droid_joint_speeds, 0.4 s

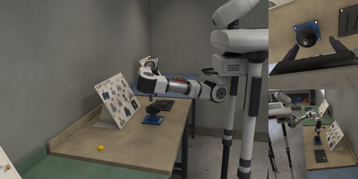R joints -26 101 78 120 75 95 96, 569 -239 151, 0 -1 -100, -20 -98 1, 105. Torso joints 639. Base. Camera 468 1145 584, 15 -95 -26, -99 -15 -4

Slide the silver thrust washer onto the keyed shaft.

[0.74, 0.02, 0.24, -0.51, 0.12, -0.11, -0.21, 0.52, 0.000, 0.000, 0.000, 0.000]
